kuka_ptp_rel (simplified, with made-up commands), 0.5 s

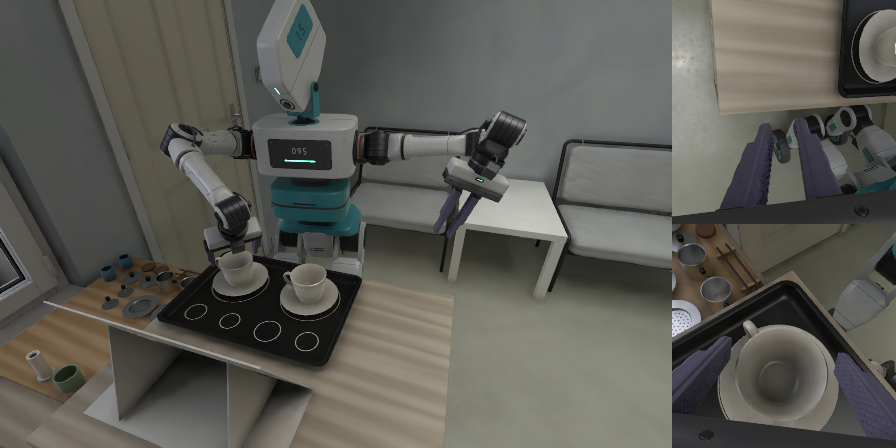R joints 109 7 -122 70 -51 106 14, 415 -137 882, -47 -36 -81, -61 79 1, 108. L joints 123 77 -100 86 -64 108 16, 401 427 1004, 0 -34 -94, 0 -94 34, 24. Torso joints 263. Base. Camera 1139 301 1438, -85 -16 -50, -17 98 -3

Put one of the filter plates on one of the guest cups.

R: PTP_REL {A1 8.73, A2 11.48, A3 1.63, A4 11.89, A5 -6.63, A6 -2.13, A7 -11.39}
R: GRIP(120.3)
L: PTP_REL {A1 -0.06, A2 -0.02, A3 -0.03, A4 -0.04, A5 -0.01, A6 -0.06, A7 -0.04}
